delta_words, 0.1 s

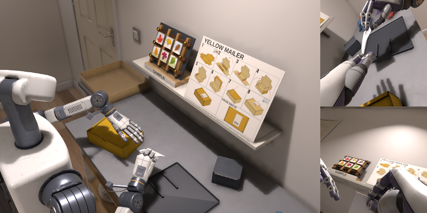R -63 904 923, 24 31 92, 20 -94 26, 0, tips 15 40 123, 20 51 125, 4 51 125, -12 51 121, -28 49 110. L -186 958 1076, 8 100 -4, -86 9 49, 30, tips 55 -104 75, 27 -144 97, 4 -153 102, -18 -145 97, -40 -123 85. Base. Camera 1899, 0 58 81, 100 1 0

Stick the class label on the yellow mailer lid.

R right 0 tipaway 0 open 1t501507498i500494498m500498499r500500500l500500500 L left 1 close 1t500500500i500500500r500500500l499500499 B500505500
